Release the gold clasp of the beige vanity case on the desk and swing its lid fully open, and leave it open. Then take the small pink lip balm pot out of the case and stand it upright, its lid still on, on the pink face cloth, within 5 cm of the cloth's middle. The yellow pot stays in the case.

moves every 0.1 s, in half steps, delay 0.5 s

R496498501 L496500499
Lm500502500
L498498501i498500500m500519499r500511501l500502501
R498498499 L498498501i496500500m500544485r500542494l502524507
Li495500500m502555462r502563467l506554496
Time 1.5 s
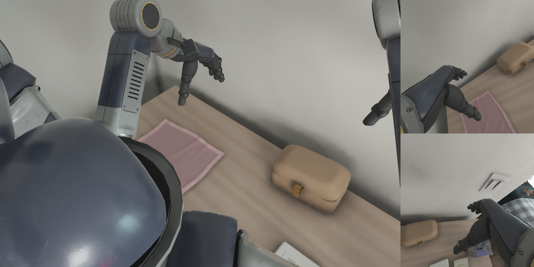C545 R574584340494598521598502519096t515488623i521606624m504606625r487607622l472604602e551577260 L495609398500600500427500432096t515512623i521394624m504394625r487393622l472396602e457610330

Lm502541456r503551448l507561468
Li498500500m502518469l505539455
Ll501511465
Lm500501494l500499484
Lt500499500i500501500m500500495r500499495l500499494
L506506495501500498500t500496501i500504501l501500497
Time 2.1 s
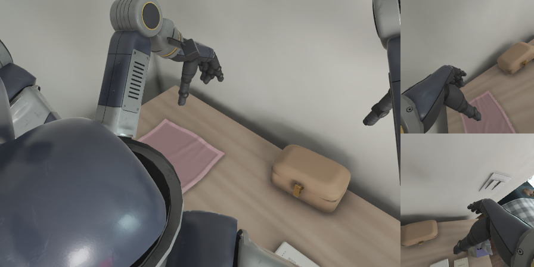C545 R574584340493598521598503519096t515488623i521606624m504606625r487607622l472604602e551577260 L495609398500600500427500432076t515512623i517395624m505447599r488449603l476437606e457610330

L519516491499498496500t500486503i500514503m500500497r500500496l501500497
L540530485500498494500t500489503i500511503
L559546476500498492500t500497501i500503501m500500501l500500499
L571554471499496489500t500503499i500495499m500500501l500500501
L576554469499496489500t500505499
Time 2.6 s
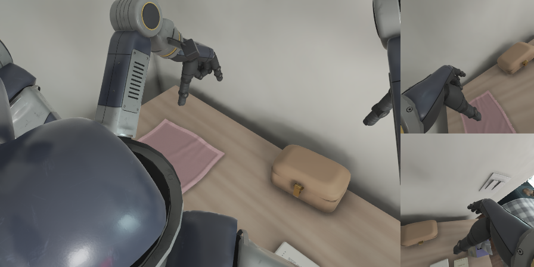C545 R574584340493598521598503519096t515488623i521606624m504606625r487607622l472604602e551577260 L495609398500600500427500432070t515511623i516396624m506456575r490460568l478461561e456611330

L574554470499496489500t500501499i500499499e477508487
L574556470500496487500t500491502i500511502m500500499r500499499l500500499e483504489
L576556470500494487500t500498500i500503500m501500500r500500501l500499500
L574556470500494487500t500499499i500502499m501500500r500500501l500500501
L576554470500496487500m500500501l500500501
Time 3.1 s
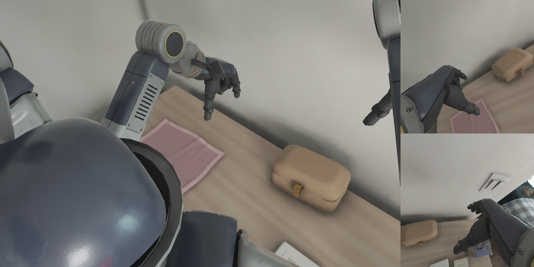C545 R574584340493598521598503519096t515488623i521606624m504606625r487607622l472604602e551577260 L511621392507600500429505430059t515504625i515403626m506457574r490460566l479461559e448616326

L576554470501496490500t500499499i500501499
L576552470502496488500t500497500i500504500
L574552470500496487500t500496500i500505500
L561544477499496489500t500496500i500505500
L544530484500498492500t499496500i499503500
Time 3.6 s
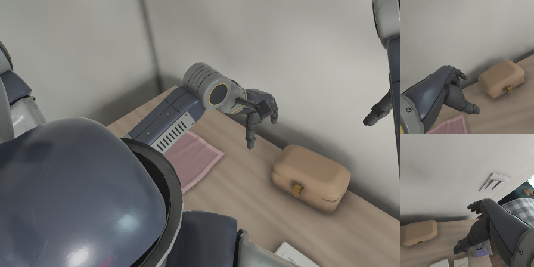C545 R574584340493598521598503519096t515488623i521606624m504606625r487607622l472604602e551577260 L533637384517599499432511427054t515501625i516407626m507457574r490460566l479461560e446616325

L523516492t499496500
L507504498t500498500i500503500
Lt501491500i501511500m500500498r500500498l500500498
Lt500498500i500501500m500500499r499500500l500500499
Lt500497500i500499500
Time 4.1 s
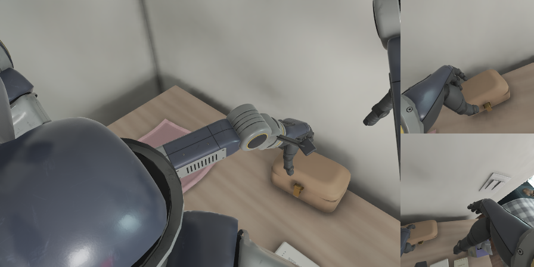C545 R574584340493598521598503519096t515488623i521606624m504606625r487607622l472604602e551577260 L553651376526597500436517425047t515497625i516413625m506457575r490460566l479461560e451614327

Lt500501500i500499500m500500501r500500501
hold
L498496501t501490499i501513499m500500499r500499498l501500499
Lt500497500i500501500m500500501r500499500l501500501
Lt500489499i500509499m500500499r500500499l501500500
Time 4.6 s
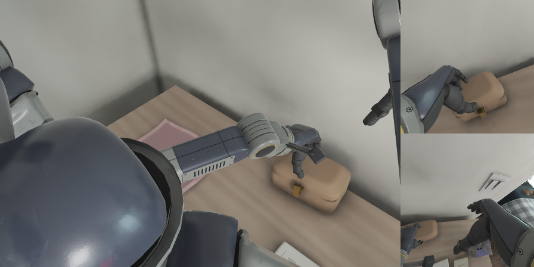C545 R574584340493598521598503519096t515488623i521606624m504606625r487607622l472604602e551577260 L556652376527596500437518425038t515491625i515418625m506456573r490460566l478461559e451613327

L496500499t499503500i499494500m500500501r500500501l500500501
hold
hold
Lt500502500
hold
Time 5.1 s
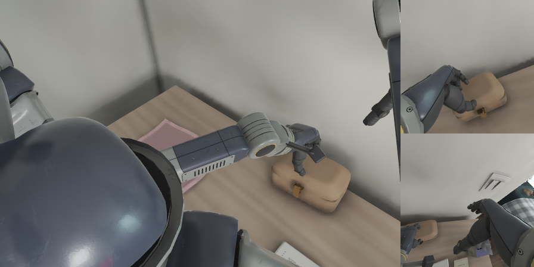C545 R574584340493598521598503519096t515488623i521606624m504606625r487607622l472604602e551577260 L556652376527596500437518425030t516485624i516424625m506457574r490460566l479461559e451613327

hold
hold
L496498501
hold
L496498501
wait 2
L499506498e504496495
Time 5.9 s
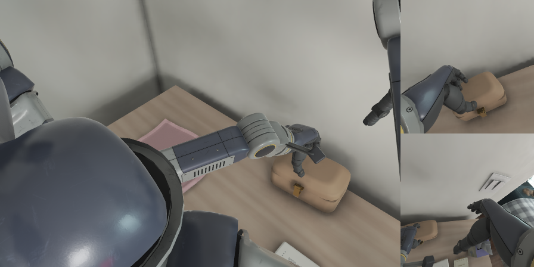C545 R574584340493598521598503519096t515488623i521606624m504606625r487607622l472604602e551577260 L556652376527596500437518425035t515488624i515419625m506457575r490460566l479461560e451613327

L501514498
L501524498
L498530501
L496534499
L498534499
L496542501
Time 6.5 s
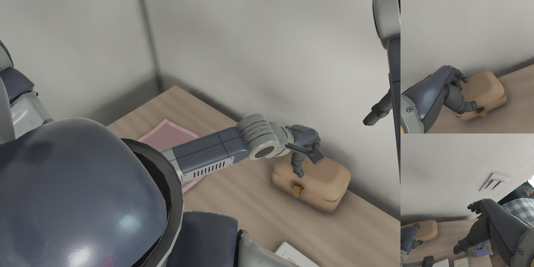C545 R574584340493598521598503519096t515488623i521606624m504606625r487607622l472604602e551577260 L556655375527596500437518425035t515488624i515419625m506457575r490460566l479461560e451613327

L494554500497500503500t500503500i501497501
L494560500
L495562503t500503500i501497502
R507504506 L493560504490500514500t500506500i501496502
L491556503487500517500i501501502
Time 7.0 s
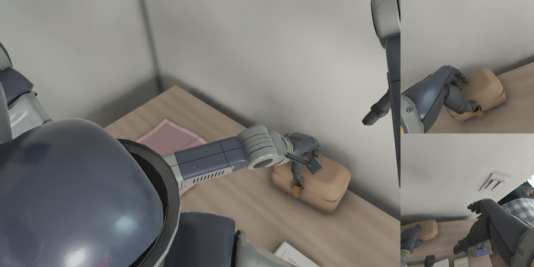C545 R573583340494598521598502519096t515488623i521606624m504606625r487607622l472604602e551577260 L556659375530595502437521425035t515488624i514418624m506457575r490460566l479461560e450615329

L491554503487500515500t500516500i501498501
L489554501490500514500i500504502
L487554500490500514500t501527498i500498501
L488554498t500524498i499505502
L487554496492498512500t500533493i499498499
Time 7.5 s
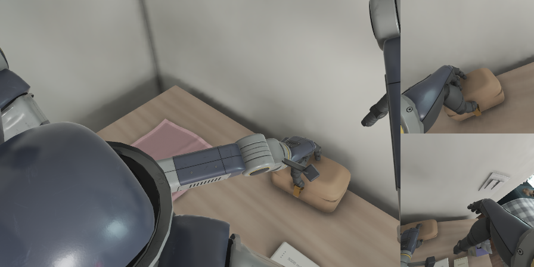C545 R573584340494598521598502519096t515488623i521606624m504606625r487607622l472604602e551578260 L556661375531595502437522425044t515489624i516402625m506457575r490460566l479461560e450615329

L486552492492498512500t500537489i499495498
L485536487497500510500t500528491i498496498
R503500505 L488510490501500504500t499500500
L493482488502500499500t501490505i498509503e490498484
R497498503 L494458486508500494500t501489505i498512504
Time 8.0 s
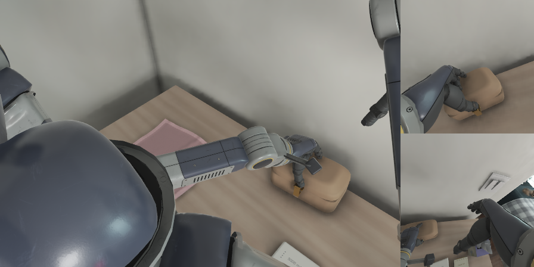C545 R573584340494598521598502519096t515488623i521606624m504606625r487607622l472604602e551578260 L557661375529596498437517424055t516497626i517397625m506457575r490460566l479461560e452614329

L488450486517498486500t501494503i499509503
L481460488525498480500t499488502i500511503
R494498498 L481476494528500477500t498482502i500518502
L484490497526500476500t499484501i501514501
L482504490523500480500t499487500i500510500
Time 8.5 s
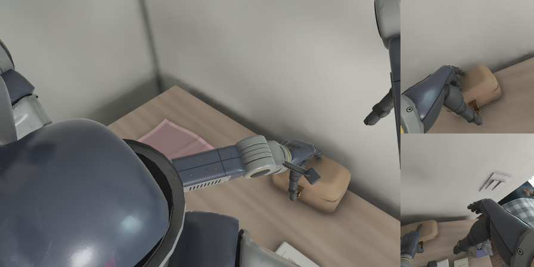C545 R575584341493598520598503519096t515488623i521606624m504606625r487607622l472604602e551577260 L555658371531595503437523426075t516515622i515394623m506457575r490460566l479461560e447616326

L480512484520500483500t500494500i500503500m500500499
L485508487512500489500t501480499i501518499m500500497r500500498l500500498
L492504493t500494500i500504500m500500499r500500499l501500500
Lt501482498i502516498m500500498r500500498l500500498
Lt500508500i500491500m500500502r500500501l500500501
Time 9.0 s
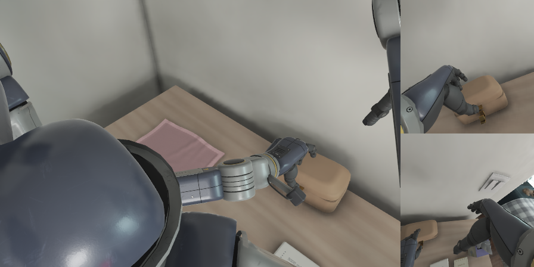C545 R574584341493598521598503519096t515488623i521606624m504606625r487607622l472604602e551577260 L551653370548584526445552434045t515495624i515414626m506457575r490460566l479461560e433624329

hold
Li499488500
hold
L498500501502500499500
L507510512506502495500
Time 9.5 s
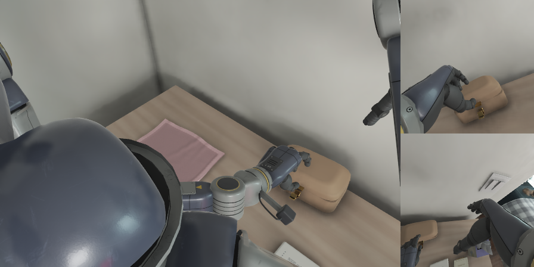C545 R574584340493598521598503519096t515488623i521606624m504606625r487607622l472604602e551577260 L550654368552580530448558437027t516482624i516424626m506457573r490460565l479461559e430626332

L516520524511502493500
L508524515511500491500
L496520499509500490500
L488514492509500490500
L489512488509500492500
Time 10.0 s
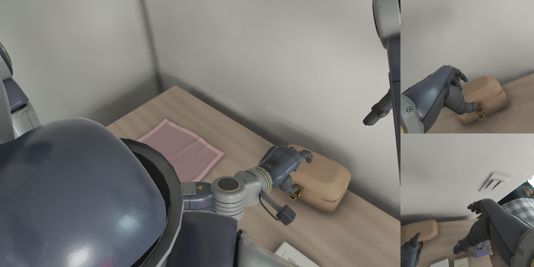C545 R574584340493598521598503519096t515488623i521606624m504606625r487607622l472604602e551577260 L551655369554578531448560439039t515490624i515416625m506456574r490460566l478461560e431626333

L492512491506500495500
L494508498503500497500
L501510504
L505510510
L505506510502500499500
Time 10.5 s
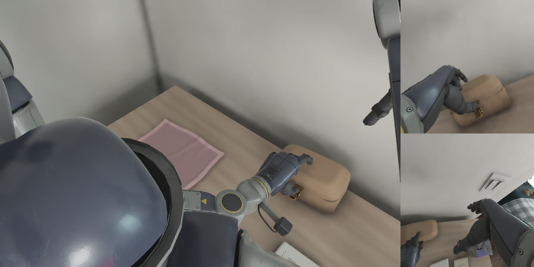C545 R574584340493598521598503519096t515488623i521606624m504606625r487607622l472604602e551577260 L551660370560571538453569445039t515490624i515416625m506456574r490460566l478461560e431628337

L502502507503500497500
L499494504503500497500
L498484499503500497500
L498468499506500493500
L499456502509500492500e495500494
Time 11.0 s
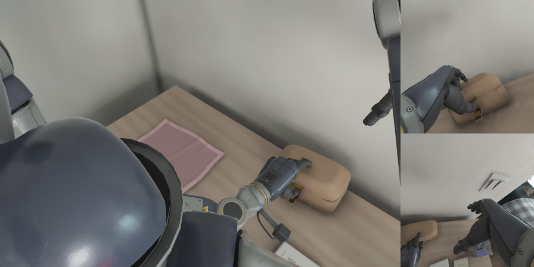C545 R574584340493598521598503519096t515488623i521606624m504606625r487607622l472604602e551577260 L552663371561569540455571447039t515490624i515416625m506456574r490460566l478461560e432627339

L502444507511498491500e500498492
L509432513511496491500
L516430522511492491500t499500500
L522430532511488491500
L530436540511486491500
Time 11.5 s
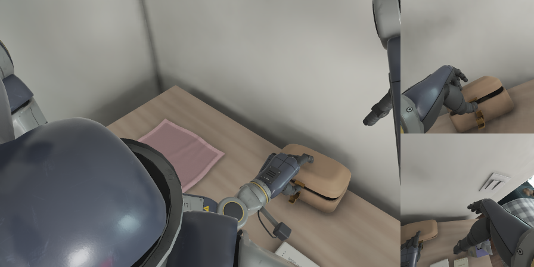C545 R574584340493598521598503519096t515488623i521606624m504606625r487607622l472604602e551577260 L553655372564563544459577451040t515491624i515416625m506456574r490460566l478461560e432628339

L536446546511486491500
L541458550511488491500
L541468550511488491500
L536482546511490493500t501499500e564462523
L528492538507494496500
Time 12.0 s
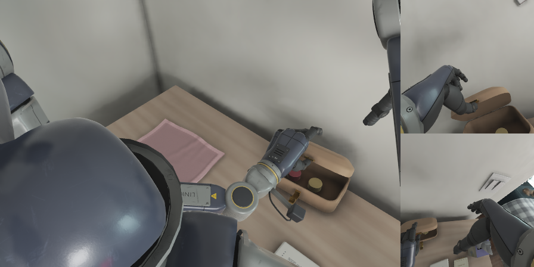C545 R574584340493598521598503519096t515488623i521606624m504606625r487607622l472604602e551577260 L559638379564553555469584456040t514492624i515416625m506456574r490460566l478461560e439625338

L518496524
L508496515501500498500
L500498506
hold
hold
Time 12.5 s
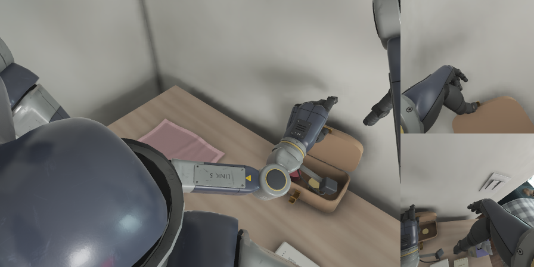C545 R574584341493598521598503519096t515488623i521606624m504606625r487607622l472604602e551577260 L570631393561543566479590462040t515491624i515416625m506456574r490460566l478461560e456616343

L491502495496502505500
L484504489490504512500
L472506481485506516500
L463506476481508521500
L461508476478510525500e462510445
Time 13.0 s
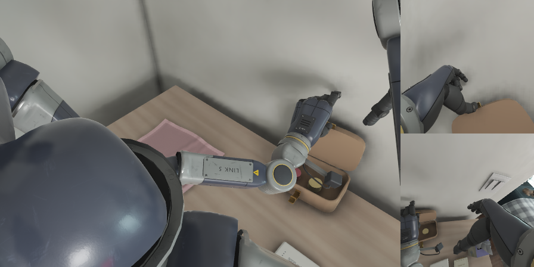C545 R574584340493598521598503519096t515488623i521606624m504606625r487607622l472604602e551577260 L571630395562542566479590462040t515491624i515416625m506456574r490460566l478461560e458614345

L465510477477510527500i500501500
L469518484479510527500t500493500i500507500m500500499r500500499l500500499
L476522495479510527500t500497500i500504500m500500499r500500501l501500500
L480526502477510527500t500492500i500508500r500500499
L481528507477510527500t501481497i502518497m500500497r500500497l500500498
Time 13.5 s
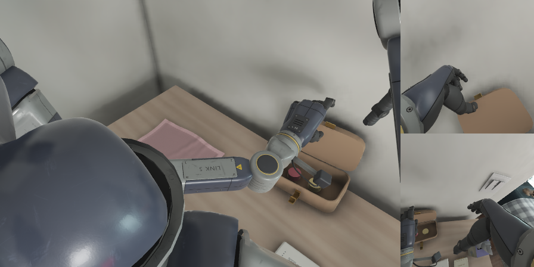C545 R574584340493598521598503519096t515488623i521606624m504606625r487607622l472604602e551577260 L564633389557562554462578451040t515491624i515416625m506456574r490460566l478461560e447620335

L483530507479508527500t500499500i500502500m500500501r499500500l500500501
L484530506479510527500t499503501r500500501l500500501e540456485
L483528507477510527500t499508501m500500502e537468503
L485526508477510527500e536478519
L487528509479512527500e536482527
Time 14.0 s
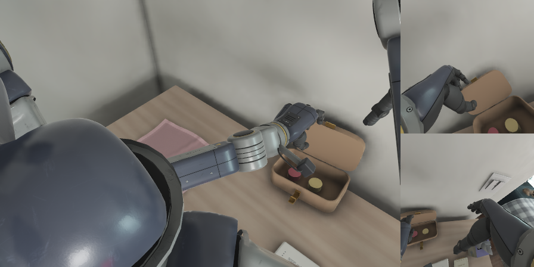C545 R574584340493598521598503519096t515488623i521606624m504606625r487607622l472604602e551577260 L558641387543584533440554441024t515481624i516427625m506456573r490460565l479461559e449611320

L485530508477512527500e537482530
L486528506478510525500e538478532
L486526506480510523500
L488520505484508520500
L491512503488506513500
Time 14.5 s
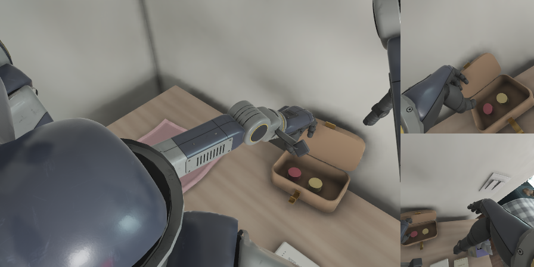C545 R574584340493598521598503519096t515488623i521606624m504606625r487607622l472604602e551577260 L553651388519598509423520440028t515483624i515423625m506457574r490460566l479461560e459603322

L493504502
L496502501499500502500
hold
hold
hold
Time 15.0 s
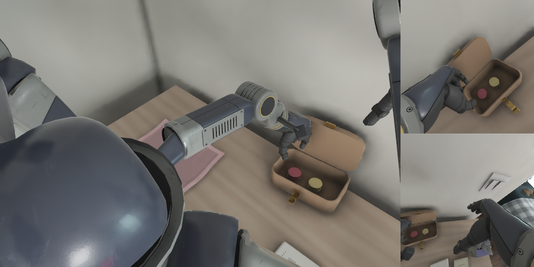C545 R574584340493598521598503519096t515488623i521606624m504606625r487607622l472604602e551577260 L550656389502600493417498444028t515483624i515423625m506457574r490460566l479461560e467598329

L498500499502506499500
L499504498506512500500
L499506496508520500500
L500510494513526500500
L502510494515530500500
L502510492515530500500
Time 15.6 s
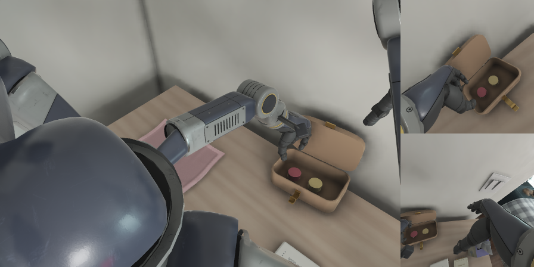C545 R574584340493598521598503519096t515488623i521606624m504606625r487607622l472604602e551577260 L550657389501600493417497445028t515483624i515423625m506457574r490460566l479461560e467598330

L502510494513530500500
L500512494513530500500e496510507
L500512494515530500500
L502510492515530500500
L502514494513526500500
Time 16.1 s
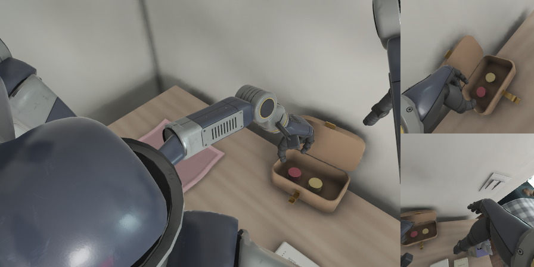C545 R574584340493598521598503519096t515488623i521606624m504606625r487607622l472604602e551577260 L551660388500600504406501465028t515483624i515423625m506457574r490460566l479461560e465602331

L499522496509522498500
L499532498506514500500
L496542499502506499500
L496542499
L498536499500500500500
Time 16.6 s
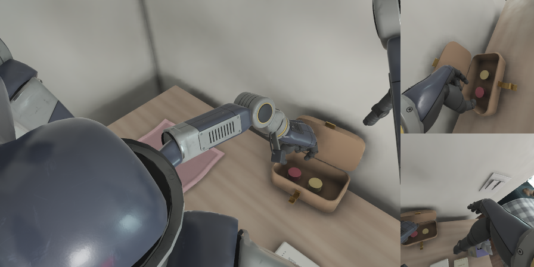C545 R574584340493598521598503519096t515488623i521606624m504606625r487607622l472604602e551577260 L552664386503598518400503496028t515483624i515423625m506457574r490460566l479461560e463606333

L498526499
L498514499
L498506501
hold
hold
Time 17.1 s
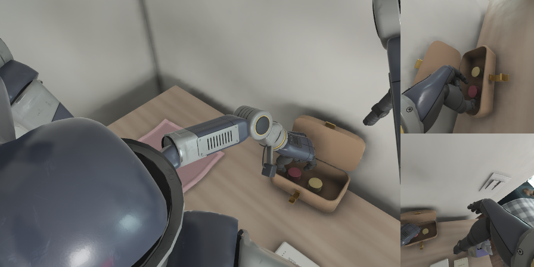C545 R574584340493598521598503519096t515488623i521606624m504606625r487607622l472604602e551577260 L552673386504598520400504503028t515483624i515423625m506457574r490460566l479461560e461609337

Lt500495500i500504500
Lt500487500i500511500
Li500511500
Lt500497500i500503500
L496498499t501495498i501506498m500500498r500500498l500500498
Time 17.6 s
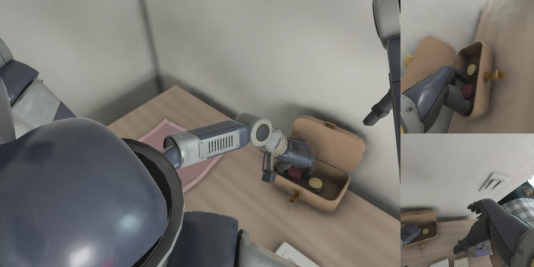C545 R574584340493598521598503519096t515488623i521606624m504606625r487607622l472604602e551577260 L552677386504598521400504503028t515483624i515423625m506457574r490460566l479461560e461610338

Lt501489497i501511497m500500497r500500497
Lt501487497i501512497m500500497l501500497
Lt501486497i501513497m500500497r500500497
Li502513497m500500497r500500497l501499497
Lm500500497
Lm500500497r500500497l500500498
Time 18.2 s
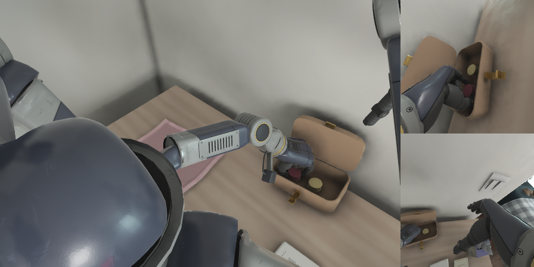C545 R574584340493598521598503519096t515488623i521606624m504606625r487607622l472604602e551577260 L552677386504598521400504503017t515476624i515431625m506456573r490460565l479461559e461610338

L498496501m500500497l500500498
L498488501m500500497r500499497l500500498
L498476499e507490492
L499458498m500499497l500499498e508486486
L494440500500502500500r499499498e505488483
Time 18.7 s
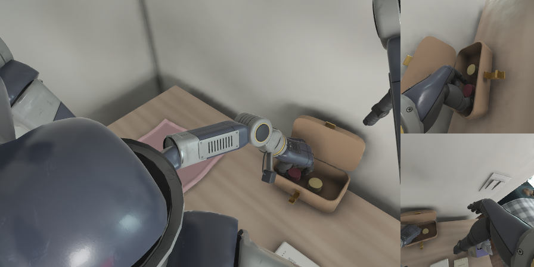C545 R574584340493598521598503519096t515488623i521606624m504606625r487607622l472604602e551577260 L552677386504598521400504503016t515475624i515431625m506456568r490460561l479460555e461610338

L482434505
L467438507500504500500
L439456515500508500500r500498499l500499499
L414474522500512500500
L402492527500514500500e459534498
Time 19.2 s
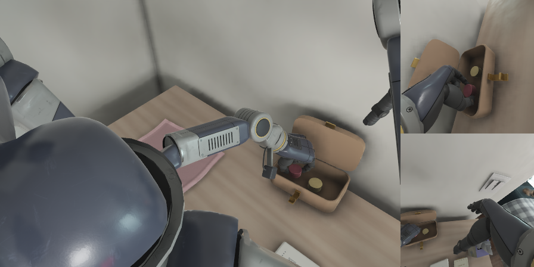C545 R574584340493598521598503519096t515488623i521606624m504606625r487607622l472604602e551577260 L552670386504598521400504503016t515475624i515431625m506456564r490459557l479459552e462608335

L398502528499516502500e459534504
L398508528499518502500e454538513
L398510528500518500500e452538519
L396510527498518499500e451534523
L396510527498518501500e453532525
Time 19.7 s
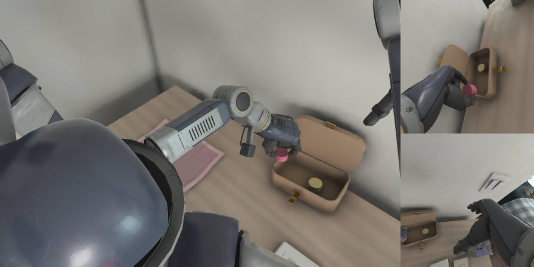C545 R574584340493598521598503519096t515488623i521606624m504606625r487607622l472604602e551577260 L537657390506598521401504510016t515475624i515431625m506455563r490457555l478458551e453614331

L398510528499518502500e454528528
L398512528499518502500e454526528
L396512527499518502500e455522530
L396510527500518500500e457520531
L400512526498516499500e460516530
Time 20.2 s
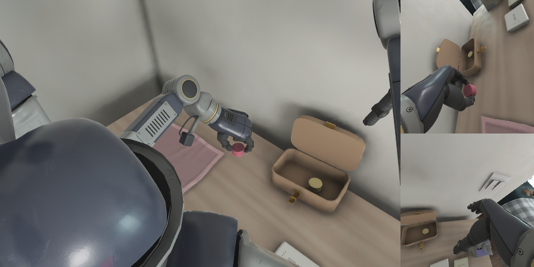C545 R574584340493598521598503519096t515488623i521606624m504606625r487607622l472604602e551577260 L510659397510598519404504527016t515475624i515431625m506455563r490457555l478458550e439624335

L403516525498516501500e462512528
L414526522499514502500e462510524
L426536517500510500500e464508516
L447532511500506500500
L467524507499504502500
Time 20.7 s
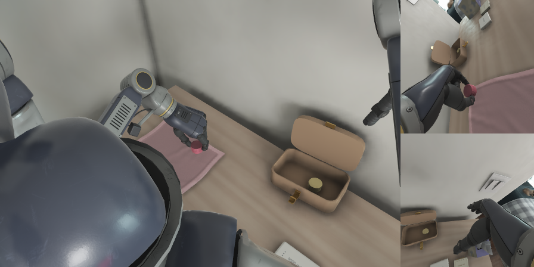C545 R574584340493598521598503519096t515488623i521606624m504606625r487607622l472604602e551578260 L479662406513598517411504545016t515475624i515431625m506455563r490457555l478458550e425630343

L482512503
L492504500
hold
hold
hold
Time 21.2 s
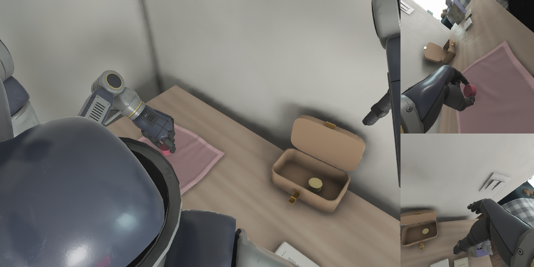C545 R574584341493598521598503519096t515488623i521606624m504606625r487607622l472604602e551578260 L463669410514598516415504552016t515475624i515431625m506455563r490457555l478458550e417632347

hold
hold
L499500498
hold
L499500498
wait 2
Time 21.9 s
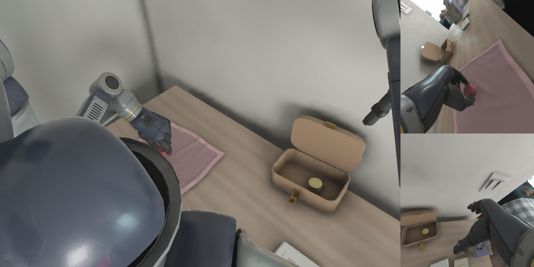C545 R574584341493598521598503519096t515488623i521606624m504606625r487607622l472604602e551578260 L461671410514598516415503553016t515475624i515431625m506455563r490457555l478458550e416632347

L498504499
L498512499
L496520499
L499524498
L499522498
L498514499
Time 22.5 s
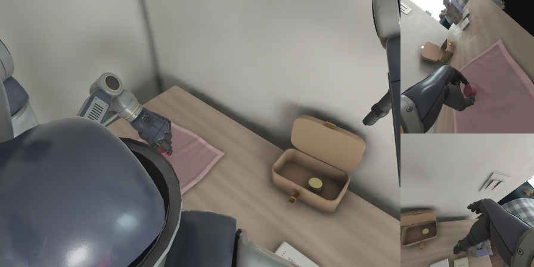C545 R574584341493598521598503519096t515488623i521606624m504606625r487607622l472604602e551578260 L461671410514598516415503553016t515475624i515431625m506455563r490457555l478458550e417632347

L499506498
hold
hold
hold
L498500499t501493499i501507499
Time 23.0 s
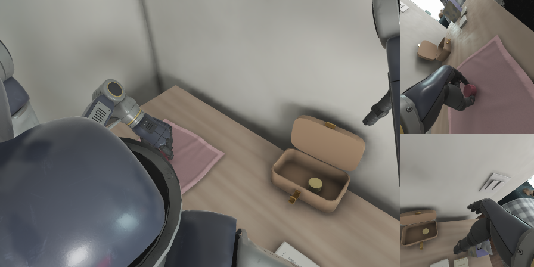C545 R574584341493598521598503519096t515488623i521606624m504606625r487607622l472604602e551578260 L461677410514598516415503553016t515475624i516431625m506455563r490457555l478458550e418632346

L498502499t501500500i500501500
L496500499t500502500i500499500
L498496499t500503500i500497500
L498488499t500503500i500496500
L496480499501500498500t500508500i500492500m500501503r500501502l500501501
L495466496501500496500t500511500i500490500m500500506r500504504l501502505
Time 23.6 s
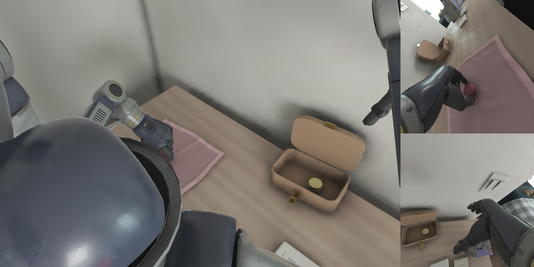C545 R574584341493598521598503519096t515488623i521606624m504606625r487607622l472604602e551578260 L461677410514598516415503553017t515475624i516431625m506455563r490457555l478458550e418632346

L493450494506500495500m500500506r500501505l500501504
L486438485512500489500m500500506r500501503l501501506
L478432477518500482500m500501505r500499505
L473430471521502479500m500501504l501501504
L471430471521502479500
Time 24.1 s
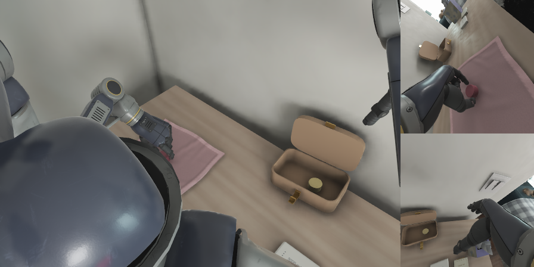C545 R574584341493598521598503519096t515488623i521606624m504606625r487607622l472604602e551578260 L461672410515598516415504553029t515484624i515422625m506456566r490458557l478459552e419632346

L477446479518500482500r500500502
L483464487512500489500
L491482495r500501501
L496496501501500498500r500501501
L498500501
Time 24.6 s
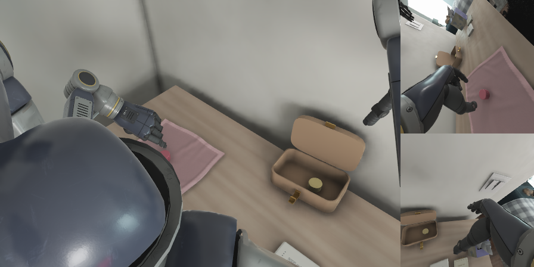C545 R574584340493598521598503519096t515488623i521606624m504606625r487607622l472604602e551578260 L456653404530590532416509554036t515489624i515418625m506457573r490459564l479461559e434626335

Lm500500501
hold
hold
hold
L498500501
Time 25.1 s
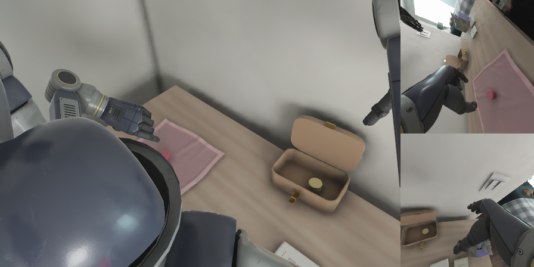C545 R574584340493598521598503519096t515488623i521606624m504606625r487607622l472604602e551578260 L455648403535586537417510555036t515489624i515418625m506457574r490460566l479461559e437624333

hold
hold
hold
hold
hold
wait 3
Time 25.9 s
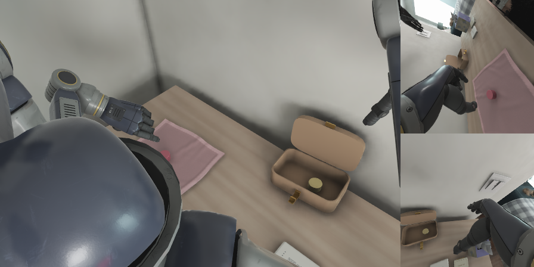C545 R574584340493598521598503519096t515488623i521606624m504606625r487607622l472604602e551578260 L455648403535586537417510555036t515489624i515418625m506457574r490460566l479461559e436624333

hold
hold
hold
hold
hold
